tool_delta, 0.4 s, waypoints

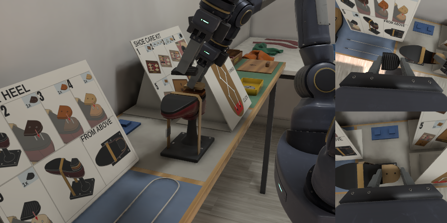R 79 289 1034, -42 89 19, 39 -1 92, 53. L 39 182 786, -42 90 11, 26 0 97, 52. Camera 479, 0 35 94, 100 0 0

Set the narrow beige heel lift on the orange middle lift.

R496500509500500500491 L500500500500500500490
